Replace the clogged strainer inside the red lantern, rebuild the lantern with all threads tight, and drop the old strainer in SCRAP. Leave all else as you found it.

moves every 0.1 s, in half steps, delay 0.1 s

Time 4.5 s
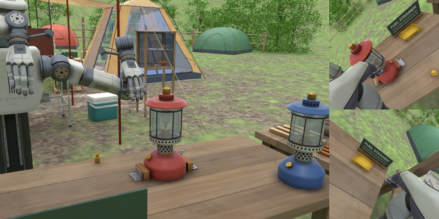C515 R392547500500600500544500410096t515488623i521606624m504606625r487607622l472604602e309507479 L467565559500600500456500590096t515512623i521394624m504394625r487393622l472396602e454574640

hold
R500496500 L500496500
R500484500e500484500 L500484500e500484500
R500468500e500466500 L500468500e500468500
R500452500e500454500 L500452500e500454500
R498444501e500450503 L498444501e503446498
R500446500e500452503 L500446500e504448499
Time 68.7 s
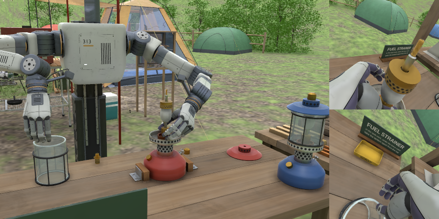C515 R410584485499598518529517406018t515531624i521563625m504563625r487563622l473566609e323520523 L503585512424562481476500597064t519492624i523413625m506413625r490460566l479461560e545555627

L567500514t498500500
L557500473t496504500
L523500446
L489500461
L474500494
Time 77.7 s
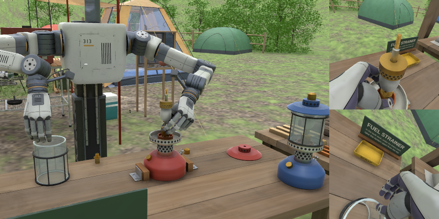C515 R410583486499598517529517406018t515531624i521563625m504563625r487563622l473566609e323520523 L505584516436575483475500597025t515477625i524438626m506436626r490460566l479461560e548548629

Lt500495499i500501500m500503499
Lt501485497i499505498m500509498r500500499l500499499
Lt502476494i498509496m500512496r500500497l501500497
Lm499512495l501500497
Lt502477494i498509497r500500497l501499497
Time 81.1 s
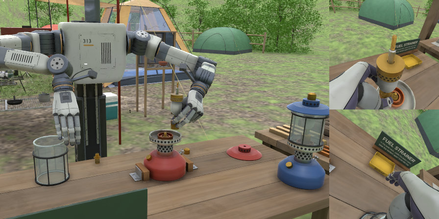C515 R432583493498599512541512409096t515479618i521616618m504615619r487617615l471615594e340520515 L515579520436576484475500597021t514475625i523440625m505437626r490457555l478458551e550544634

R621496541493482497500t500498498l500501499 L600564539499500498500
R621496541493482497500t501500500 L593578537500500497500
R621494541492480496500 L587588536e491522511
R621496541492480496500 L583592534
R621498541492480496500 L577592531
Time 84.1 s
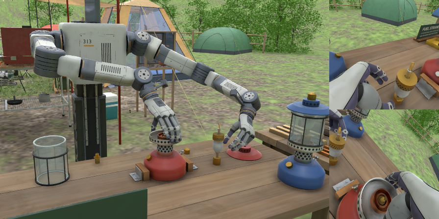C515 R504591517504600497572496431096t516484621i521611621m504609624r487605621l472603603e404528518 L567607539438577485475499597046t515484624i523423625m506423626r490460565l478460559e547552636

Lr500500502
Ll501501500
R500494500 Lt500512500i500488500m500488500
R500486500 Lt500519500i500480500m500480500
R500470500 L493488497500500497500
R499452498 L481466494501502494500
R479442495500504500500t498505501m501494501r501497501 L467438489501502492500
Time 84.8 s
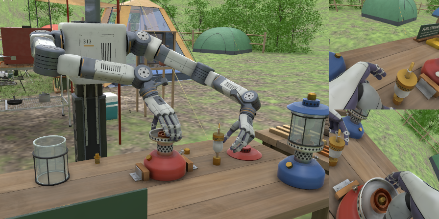C515 R504587517504600497572496431096t516485621i522611621m504609624r487605621l472603603e403525517 L566605539439578485475499597082t515501624i523404626m506404626r490460566l479461559e548551637

R449446490500510500500 L451414483502504486500
R416476482500516500500 L431408476505506479500
R396520476500520500500 L407420466506508474500
R391554475500522500500e414534480 L388448460507510468500
R391568475501522502500e413540486 L377476456506512464500
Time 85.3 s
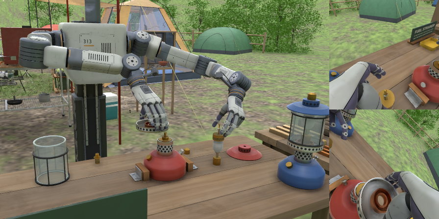C515 R487583513503600497563495423096t516485621i522611621m504609624r488605621l472603603e387524512 L550586533452587491480500598085t515503624i523403626m506403626r490460566l479461559e552541641

R394570476501522502500 L370494453506512461500
R395572477500522500500 L369500452505512462500
R393574478500520500500t498504500i499495502 L370502453505510462500e486504419
R393576478500520500500 L374502455502510462500e479506409
R409580479501518502500 L393502461503508466500e475506414
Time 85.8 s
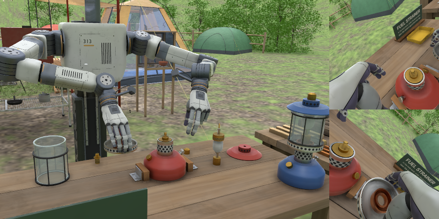C515 R462599508503600496549495413096t515485621i522611621m504609624r488604621l472603603e369531511 L522585523480598498489500599085t515503624i523403626m506403626r490460566l479461559e550541628

R429588484501514502500 L415502470501508474500
R457582492500508500500 L447502481500504483500
R479568495498504501500 L477502492
R492550499
R500532500
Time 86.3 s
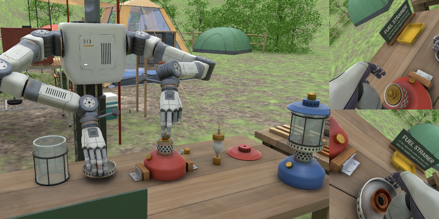C515 R446620504502600496540496408096t515484620i522610622m504609624r488604622l472603603e359542514 L504586516500600499494501600085t515503624i523403626m506403626r490460566l479461559e545543613

R501520502
hold
hold
hold
Rt500502501i499498501m500497501r500499500 L500520500503502500500t500494500i500504500m500504500
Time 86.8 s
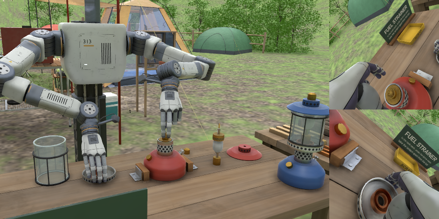C515 R446624504502600496540495408096t515484620i521610622m504609624r488604622l472603603e360544514 L504586516500600499494501600085t515503624i523403626m506403626r490460566l479461559e545543613

R500502500502500499500t500499500i500499500m500499500r500499500 L500540500
Rt500498499i500502499m500502499r500502500l500502499 L500554500t500494500i500504500m500505500
R500500500t498496498i500504497m500504497r500505499l500504498 L500550500t500494500i500504500m500505500
R498492501t500492495i500508494m500510493r500514493l500512491 L500532500t500495500i500504500m500505500
R498478501t500493496i500507495m500509493r500513492l500511491 Lt500495500i500504500m500505500
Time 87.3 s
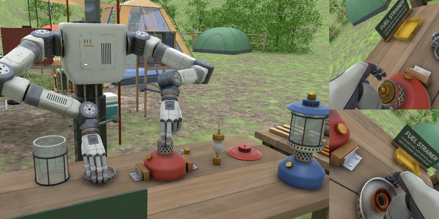C515 R446623504503600496540496408096t514478618i521615618m504614621r487611619l472607600e359543514 L504596516500600501495499600068t515493624i523410625m506411626r490460566l479461559e544547613

R498460501t498497497m500506496r500510494 Lt500495500i500504500m500505500
R500448500t500499499 Lt500495500i500505500m500505500
R500444500 Lt500495500i500505500m500505500
R500450503l499504497 L500500500t500496500i500505500m500505500
R500470503 Lt500501500i500505500m500505500
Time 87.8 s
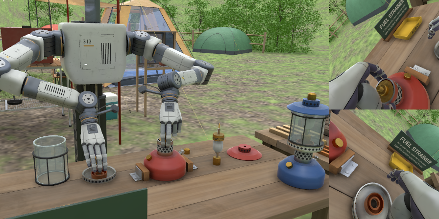C515 R446612505503600496540495408096t515475615i522619615m504620617r487621613l472613596e357538513 L504596516500600501495499600055t515488624i523418625m506418626r490460566l479461559e544547613

Li500505500m500501500
R500498500l500502498 Lt500498500i501500500m500501499
Lt500490500i500501500m500503499r500500498l500500499
Lt501484499i500504500m500506499r500500497l500500497
Lt501485498i499506499m500507498r500500497l501500497
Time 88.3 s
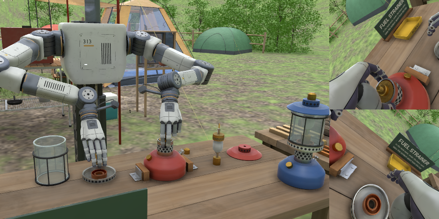C515 R446610505503600496540496408096t515475615i522619615m504620617r487621613l472616594e357537513 L504596516500600501495499600053t515487625i524419626m506420625r490460565l479461559e544547613

Lt501485498i499508499m500509498r500500497
Lr500500497l501499498
Lr500500497l500500498
Lr500500497l500500498
Lr500500497l500500498
L500496500
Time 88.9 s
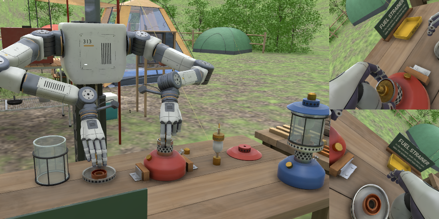C515 R446610505503600496540496408096t515475615i522619615m504620617r487621613l472615594e357537513 L504596516500600501495499600052t515486624i524420625m506420625r490460560l479461554e544547613

L500486500
L500470500r499499498l500499499
L500452500
L500428500
L500402500r500498499l500499499e511450487
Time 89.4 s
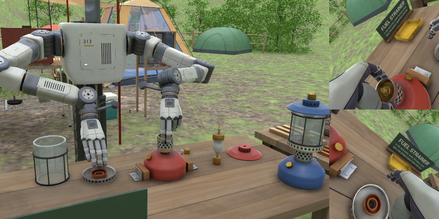C515 R446610505503600496540496408096t515475615i522619615m504620617r487621613l472615594e357537513 L504589517500600501495499600052t515486624i524420625m506420625r490459557l479460552e545544613

L501404522e515452504
L503428555500496500500e524466537
R500500500 L506480587500494500500e526490567
L508530603500494500500e525502586
L508564607502492499500
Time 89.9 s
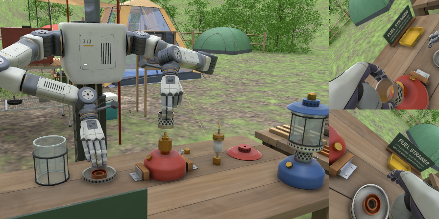C515 R446610505503600496540496408096t515475615i522619615m504620617r487621613l472615594e357537513 L505574528500600500492500600052t515487624i524420625m506420625r490458556l478459551e550537624

L507576609503492500500
L505580603501494502500
L505590595500494500500
L504600574
L503604542
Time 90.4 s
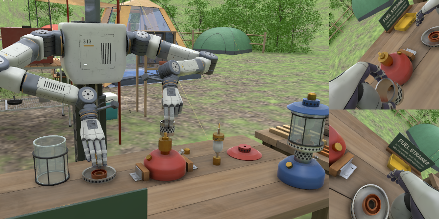C515 R446610505503600496540496408096t515475615i522619615m504620617r487621613l472615594e357537513 L506594554500600500486500599052t515487624i524420625m506420625r490458556l478459551e552541647

L501596519503498500500
L499574506
L500552500
L500534500
L500518500
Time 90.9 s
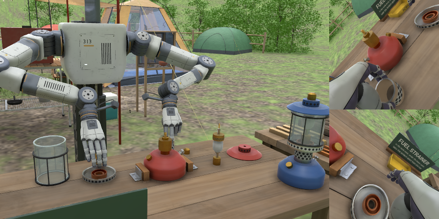C515 R446610505503600496540496408096t515475615i522619615m504620617r487621613l472615594e357537513 L506613558500600501485499599051t515486624i524420625m506420625r490458556l478459551e550547648

L500508500
hold
L500502500
hold
R500496500t500502502i500495504m500494504r500493504l500494505 Lt500489499i500505500m500506500
R498480497501494502500t500512507i500489507m500488507r500487508l500489508 Lt500496500i500502500m500502500
R494456492501486502500i500488508m500488508r500487507l500489508 Lt500501500i500499500m500499500
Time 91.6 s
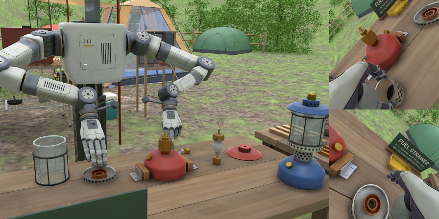C515 R446610505502600496540496408096t515476617i522617618m504616619r487617616l472612597e356536513 L506615558500600501485499599052t515487624i524420625m506420625r490458556l478459551e550548648

R491430484501478502500i499488506m500489504r500488504l500488507 Lt500503500i500497500m500497500
R489412481502472503500t500508504i499487504m500488502r500488501 L500500500t500505500i500495500m500495500
R486400481504468502500t500512503i500489502m500489501r500487500l500494503 L500488500t500511500i500489500m500489500r500501502l500500503e504490499
R486402483504470502500i500487500m500487500r500488500l500498501 L500470497498502501500t500508500i500492500m500492500r500502506l500501503e506480498
R489418485504474502500t501512501i500490500m500488500r500488500l500496502 L500444490498506501500r500500505l501502506
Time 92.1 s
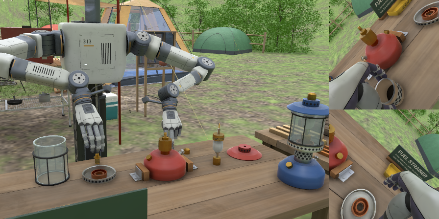C515 R443590501501600499559498419089t514493624i521596626m504597626r487595621l472597606e346521513 L506614558500600501485499599070t515496625i524410626m506411625r490458558l478459553e550546648

R492438489501480502500i500490500m500488500r500488500l500493503 L498422477500512500500r500500503
R494468492i500489500m500488500r500488500l500492503 L497410448500528500500r500500502l500500503
R499488496500496500500t500504499i500490500m500488500r500488500l501489501 L494404420500544500500r500500502l500500502
Rt499507499i500489500m500488500r500490500l501488500 L495406400500554500500r500500502
Rt499509500i500495500m500495500r500495500l500490499 L493414391500560500500r500500502
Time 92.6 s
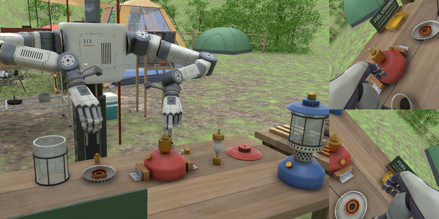C515 R442579499500600500568500427058t515505625i521578626m504576626r487575622l473584610e342516514 L506594546500600501508499600074t515498625i524409625m506409625r490459563l478461558e552539638

Rt500509500i500494500m500496500r500497500l499496500 L493436387500564500500l500500501
Rt500511500l500495500 L493460387500564500500r500501501
Rt500511500l500496500 L493490404500554500500r500501501
Rt500503499i500497499m500498499 L495510427498542501500
Rt500504500i500499500m500499500 L498516462498522501500l501500500
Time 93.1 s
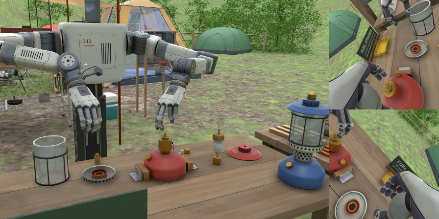C515 R442579499500600500568500427037t515520625i521571626m504571626r488571622l473574609e342516514 L504582521500600501553499585074t515498625i524409625m506409625r490460565l478461560e548537616

Rt500502500 L499508488
Rm500501500
L501500502499500498500
hold
hold
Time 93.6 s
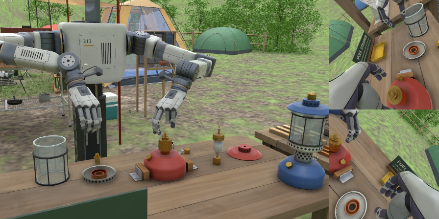C515 R442579499500600500568500427033t515523625i521570626m504571625r488571622l472573609e342516514 L504584516500600500561500579074t515498625i524409625m506409625r490460566l479461560e546538611

L500500500
L500502500t500495500i500505500m500505500
L500514500
L500530500i500505500m500505500
L500540500t500496500i500505500m500505500e498510501
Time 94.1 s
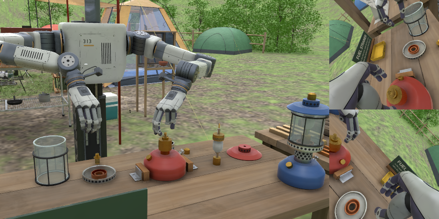C515 R442579499500600500568500427033t515523625i521570626m504571625r488571622l472573609e342516514 L504587516501600500561499579065t515494625i524414625m506414625r490460566l479461560e546540611

L500542500t500496500i500505500m500505500
L498540501t500496500i500505500m500505500
L498536501500498500500t500496500i500505500m500505500
L500524500t500496500i500505500m500505500
Lt500496500i500505500m500505500
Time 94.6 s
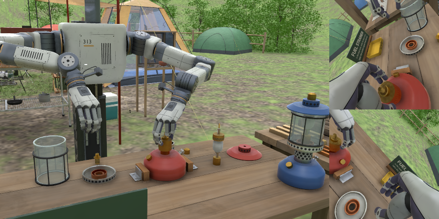C515 R442579499500600500568500427033t515523625i521570626m504571625r488571622l472573609e342516514 L504596516500600500560499580051t515488625i524422626m506422625r490460566l479461560e545543612

Lt500496500i500505500m500505500
Lt500496500i500505500m501505500
Lt499500500i500505500m501505500
Li500501500m500501500
Lt501484497i499507498m499507497r500500499l500500499
Lt503467492i498515496m499514495r500500497l500500497
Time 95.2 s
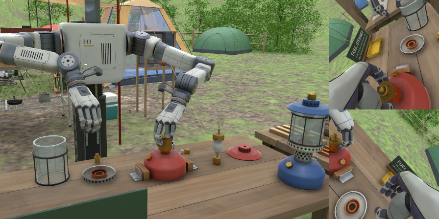C515 R442579499500600500568500427033t515523625i521570626m504571625r488571622l472573609e342516514 L504596516500600500560500580043t515486625i524427626m506428626r490460566l479461560e545543612

Lt505457485i498520494m499519492
Lt505459486i498520494r500500497l501500497
Lt505458485i497522493m500521492r500500497
Ll501499498
Lr500500497l500500498
